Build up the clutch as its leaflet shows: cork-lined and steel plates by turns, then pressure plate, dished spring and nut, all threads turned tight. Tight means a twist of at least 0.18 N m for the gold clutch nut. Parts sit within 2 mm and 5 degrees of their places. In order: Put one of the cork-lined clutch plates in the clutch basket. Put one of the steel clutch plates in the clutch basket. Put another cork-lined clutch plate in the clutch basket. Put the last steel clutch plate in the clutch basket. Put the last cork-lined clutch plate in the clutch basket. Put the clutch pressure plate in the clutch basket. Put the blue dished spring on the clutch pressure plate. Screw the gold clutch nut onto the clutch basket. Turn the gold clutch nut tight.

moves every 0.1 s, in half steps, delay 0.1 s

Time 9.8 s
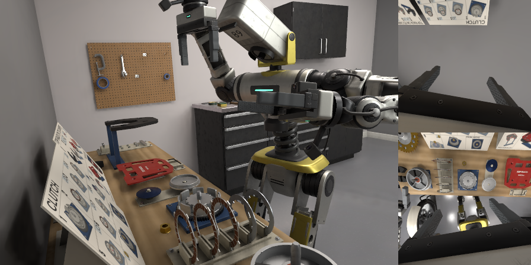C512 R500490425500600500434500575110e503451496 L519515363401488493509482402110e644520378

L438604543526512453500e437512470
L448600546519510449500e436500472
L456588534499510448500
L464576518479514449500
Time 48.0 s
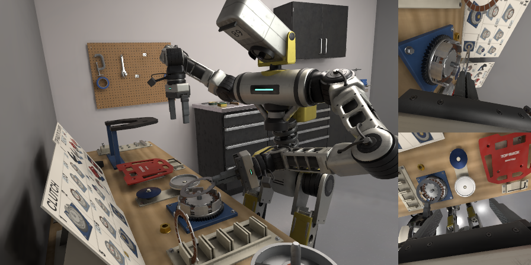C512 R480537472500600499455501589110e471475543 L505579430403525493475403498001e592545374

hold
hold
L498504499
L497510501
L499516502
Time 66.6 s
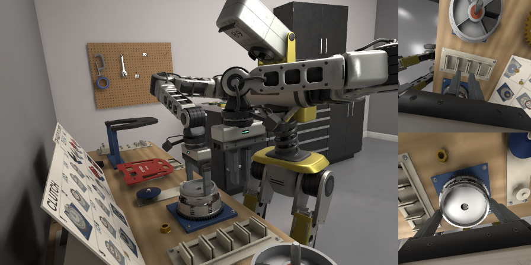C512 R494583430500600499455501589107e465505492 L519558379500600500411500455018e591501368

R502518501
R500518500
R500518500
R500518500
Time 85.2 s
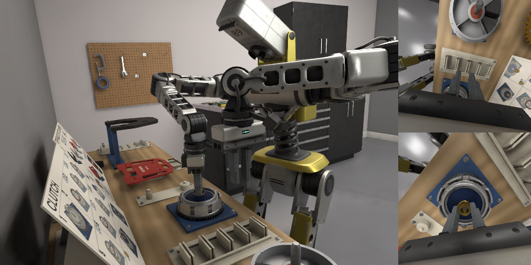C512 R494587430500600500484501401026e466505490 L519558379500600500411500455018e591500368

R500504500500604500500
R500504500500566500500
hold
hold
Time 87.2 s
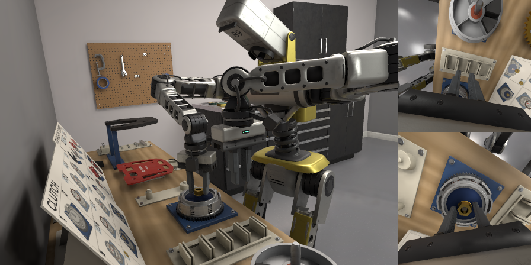C512 R494587430499600501595501470038e465507490 L519558379500600500411500455018e591500368

R500500500500390500500
R500500500500392500500
R500500500501392498500
R500500500501392498500
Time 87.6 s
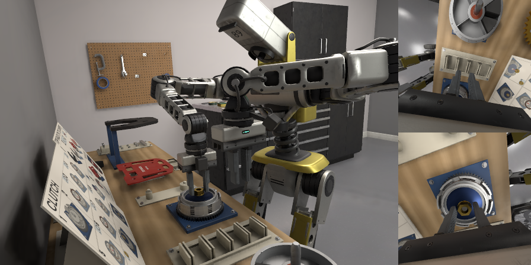C512 R494587430499600500588501548038e465507491 L519558379500600500411500455018e591500368

R500498500500392500500e499498502
R500498500498392499500
R500500500500392500500
R500502500500392500500
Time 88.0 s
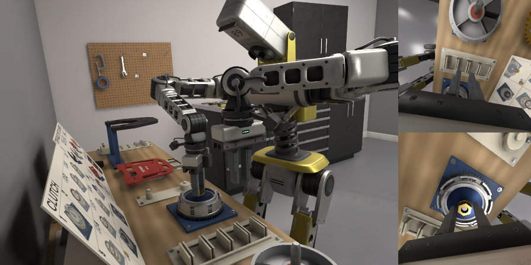C512 R494587430500600499526500596038e465508491 L519558379500600500411500455018e591500368

R501500498500390500500
R500500500500390500500
R500500500500392500500e501500498
R500500500500392500500
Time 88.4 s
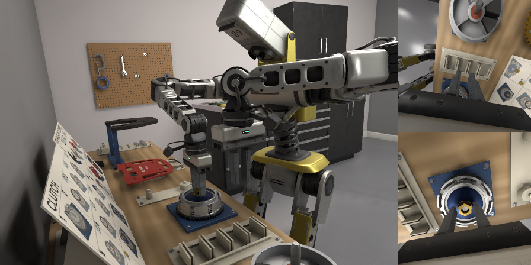C512 R494587430500600500448500586038e464509492 L519558379500600500411500455018e591500368

R500498500500392500500
R499500502500398500500
R500500500500436500500
R500500500500476500500
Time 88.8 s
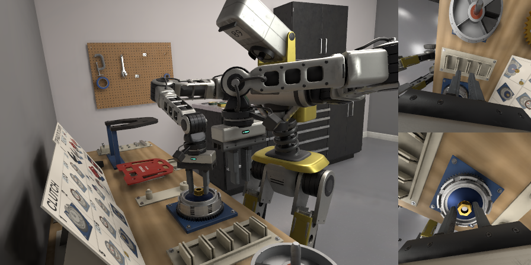C512 R494587430501600500404501528038e464510492 L519558379500600500411500455018e591500368

hold
hold
R500500500500502500462
hold
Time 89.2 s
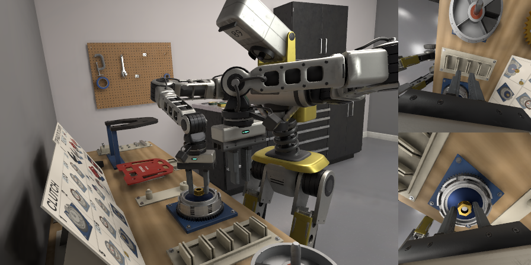C512 R494587430501600500403501523035e464510492 L519558379500600500411500455018e591500368

hold
hold
R500500500500508500500
R500500500500544500500e503494495
R500500500500584500500
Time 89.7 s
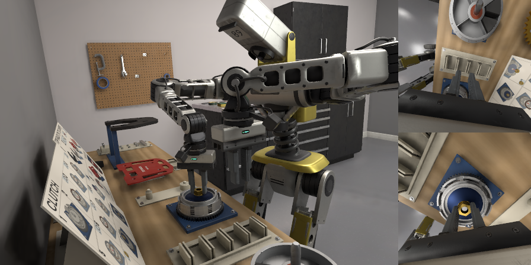C512 R494587430501600500403501526026e464510492 L519558379500600500411500455018e591500368

R500500500500604500500
R500500500500608500500
R500500500500610500500e502496496
R500500500500610500500
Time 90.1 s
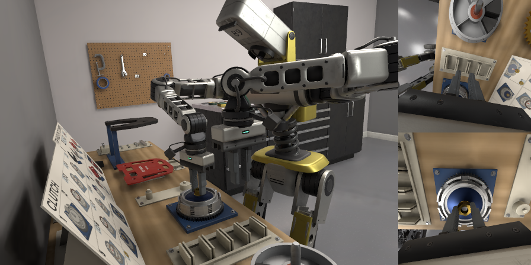C512 R494587430500600499442500582026e464509492 L519558379500600500411500455018e591500368

R500500500500608500500
R500500500500608500500e501496498
R500500500500608500500
R500500500500608500500
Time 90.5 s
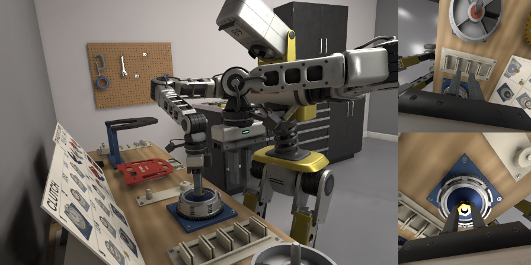C512 R494587430500600500519500598026e464508491 L519558379500600500411500455018e591500368

R500500500500610500500e504492497
R500500500500610500500
R500500500500608500500
R500500500500608500500
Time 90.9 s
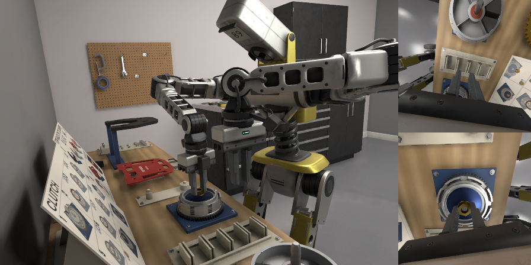C512 R494587430500600500584500554026e465507491 L519558379500600500411500455018e591501368

R500500500500608500500
R500500500500610500500
R500500500500610500500
R500500500500608500500e502492496
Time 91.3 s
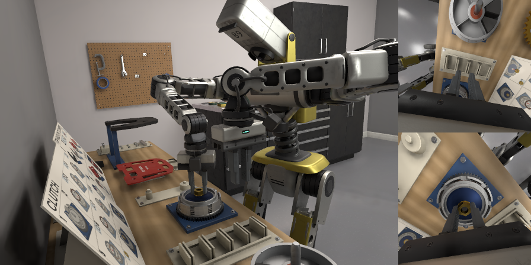C512 R494587430500600500597500477026e465507491 L519558379500600500411500455018e591501369

R500500500500608500500
R500500500500608500500
R500500500500608500500
R500500500500610500500e504488497
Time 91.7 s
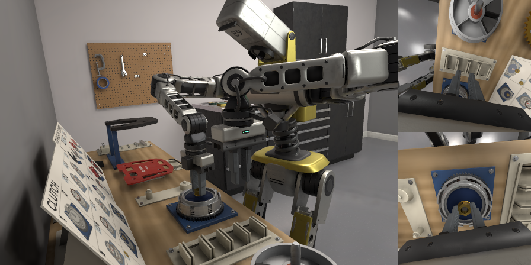C512 R494587430500600500551500414026e465506490 L519558379500600500411500455018e591500368

R500500500500610500500
R500500500500608500500
R500500500500608500500
R500500500500602500500
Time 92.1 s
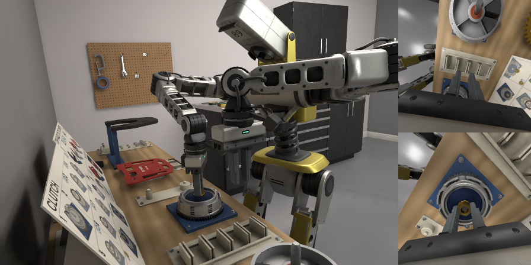C512 R494587430500600500473500404026e466504490 L519558379500600500411500455018e591500368

R500500500500564500500
R500500500500524500500
hold
hold
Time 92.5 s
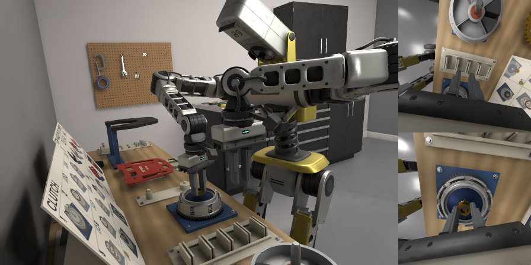C512 R494587430500600500431500428026e466503490 L519558379500600500411500455018e591500368

R500500500500500500512
hold
hold
hold
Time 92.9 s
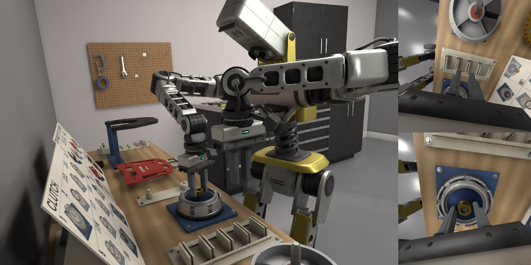C512 R494587430500600500431500428038e466503490 L519558379500600500411500455018e591500368

R500500500500492500500
R500500500500454500500
R500500500500414500500
R500500500500396500500
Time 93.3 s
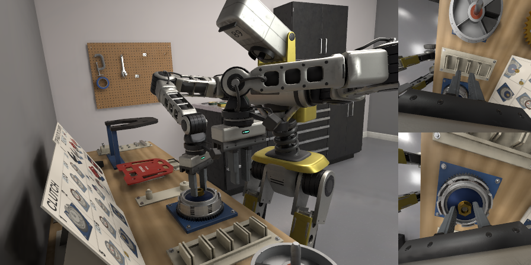C512 R494587430500600500449500414038e466504490 L519558379500600500411500455018e591500368

R500500500500392500500
R500500500500392500500e500500500
R500500500500392500500
R500500500500392500500
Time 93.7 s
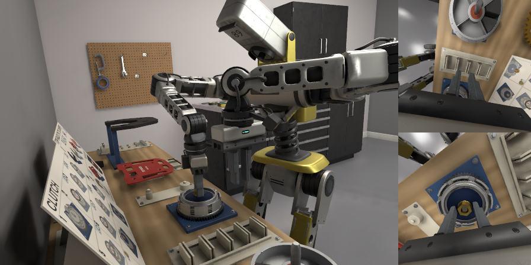C512 R494587430500600501526501403038e466505490 L519558379500600500411500455018e591500368

R500500500500392500500
R500500500500392500500
R500500500500390500500
R500500500500390500500e499500502
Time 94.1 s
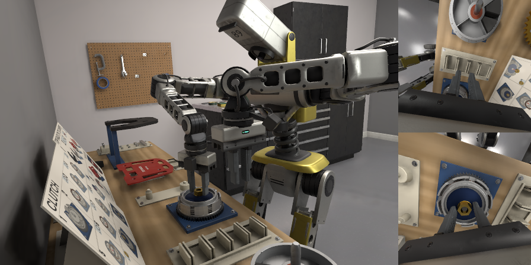C512 R494587430500600501587501451038e465506490 L519558379500600500411500455018e591500368

R500500500500392500500
R500500500500392500500
R500500500500392500500
R500500500500392500500
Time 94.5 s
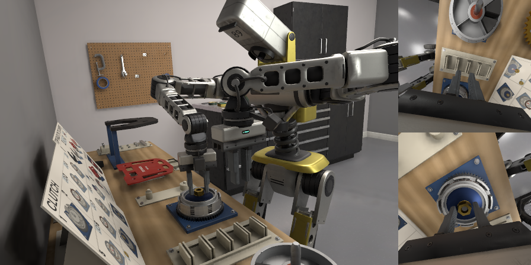C512 R494587430499600500596501529038e465507491 L519558379500600500411500455018e591500368

R500500500500392500500e499500502
R500500500500390500500
R500500500500390500500
R500500500501392498500
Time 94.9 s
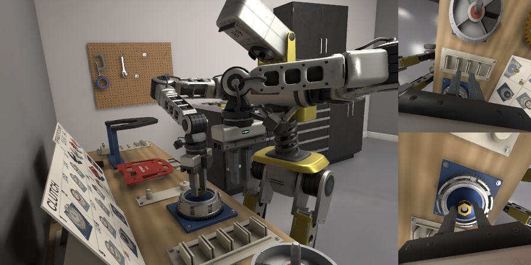C512 R494587430499600500554501584038e465508491 L519558379500600500411500455018e591500368

R500500500501392498500
R500500500500392500500e501498498
R500500500500392500500
R501500498500392500500
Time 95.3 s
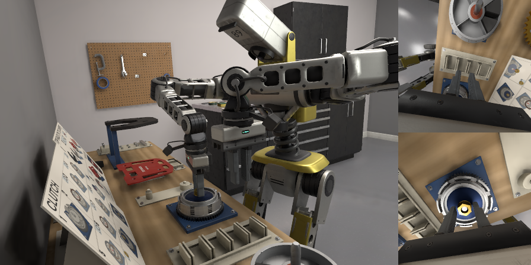C512 R494587430500600500467500594038e464509491 L519558379500600500411500455018e591500368

R500502500500392500500
R500500500500392500500
R500500500500398500500
R500500500500436500500
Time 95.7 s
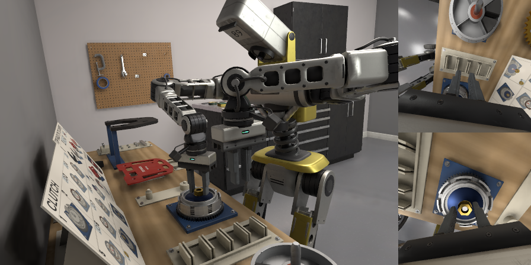C512 R494587430500600500414500550038e464510492 L519558379500600500411500455018e591500368

R500500500500476500500
hold
hold
R500500500500500500462
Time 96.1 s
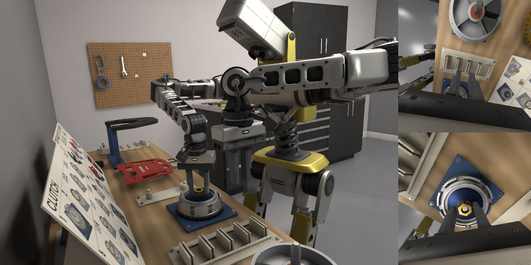C512 R494587430500600500403500523038e464510492 L519558379500600500411500455018e591500368

hold
hold
hold
R500500500500508500500
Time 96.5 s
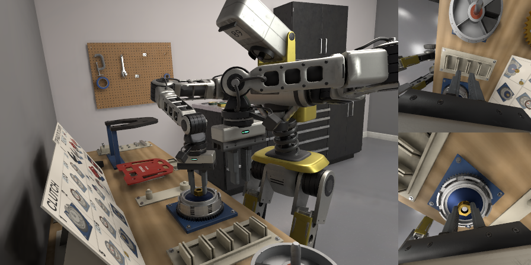C512 R494587430500600500403500523026e464510492 L519558379500600500411500455018e591500368

R500500500500546500500e501494498
R500500500500586500500
R500500500500604500500
R500500500500608500500
